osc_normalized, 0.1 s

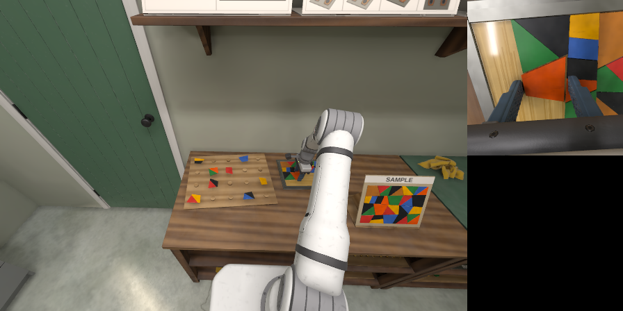R 656 -185 799, 5 0 -100, 100 6 5, 56. Base. Camera 6 152 1568, 72 2 -70, 3 -100 0

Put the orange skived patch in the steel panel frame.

[0.005, 0.006, 0.000, 0.000, 0.000, 0.011, -0.02, 0.000, 0.000, 0.000]
